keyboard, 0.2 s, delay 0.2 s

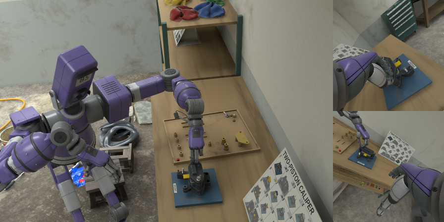R -299 925 1004, 1 100 0, 99 -1 -14, 96, tips 15 -12 123, 21 106 124, 4 106 125, -13 107 122. L 40 1074 1236, 0 100 -6, -1 6 100, 5, tips 16 -37 123, 23 -55 124, 6 -59 124, -10 -42 57. Base. Camera 2014, -4 55 83, 100 7 0

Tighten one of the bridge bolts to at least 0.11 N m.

L> d1 r1 s1 e22 x5
